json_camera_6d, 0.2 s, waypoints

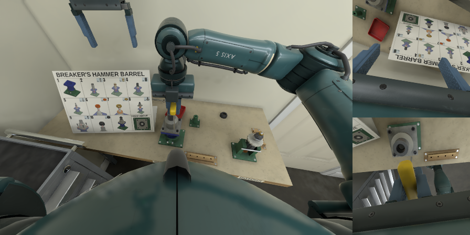R -8 -25 403, 0 63 77, 100 4 -4, 17. L -182 -219 350, 0 64 77, -100 0 0, 110. Base. Head 0 50. Camera 534, 0 -64 -77
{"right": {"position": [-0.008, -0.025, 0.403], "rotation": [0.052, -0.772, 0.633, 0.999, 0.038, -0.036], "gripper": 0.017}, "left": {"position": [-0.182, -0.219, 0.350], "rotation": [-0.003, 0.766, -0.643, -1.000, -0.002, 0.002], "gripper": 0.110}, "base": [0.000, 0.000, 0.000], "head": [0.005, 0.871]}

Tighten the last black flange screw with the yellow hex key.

{"right": {"position": [-0.032, -0.025, 0.403], "rotation": [-0.398, -0.709, 0.582, 0.917, -0.312, 0.248], "gripper": 0.000}, "left": {"position": [-0.182, -0.219, 0.350], "rotation": [-0.003, 0.766, -0.643, -1.000, -0.002, 0.002], "gripper": 0.110}, "base": [0.000, 0.000, 0.000], "head": [0.004, 0.869]}
